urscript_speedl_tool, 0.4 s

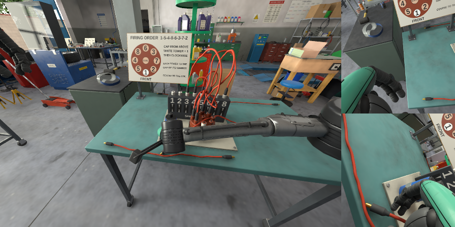R -2 374 311, 25 95 19, -41 -7 91, 24, tips 15 27 125, 24 66 126, 6 67 126, -10 40 66, -22 39 60. L -349 65 266, 30 95 -6, 18 -12 -98, 24, tips 15 -27 124, 23 -66 125, 7 -66 125, -10 -40 66, -22 -39 60. Base. Head 0 22. Camera 1227, 0 57 82, 100 0 0

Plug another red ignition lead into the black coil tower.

speedl(in_tool([0.038, 0.018, 0.001, 0.05, -0.53, 0.05]), a=5) # right
rq_move(191) # right
set_thumb([0.000, 0.000, 0.000]) # right
set_index([0.000, 0.000, 0.000]) # right
set_middle([0.000, 0.000, 0.000]) # right
set_ring([0.000, 0.000, 0.000]) # right
set_little([0.000, 0.000, 0.000]) # right
speedl(in_tool([0.000, 0.000, 0.000, 0.00, 0.00, 0.00]), a=5) # left
rq_move(193) # left
set_thumb([0.000, 0.000, 0.000]) # left
set_index([0.000, 0.000, 0.000]) # left
set_middle([0.000, 0.000, 0.000]) # left
set_ring([0.000, 0.000, 0.000]) # left
set_little([0.000, 0.000, 0.000]) # left
set_base([0.000, 0.000, 0.000])
set_head([0.00, 0.00])
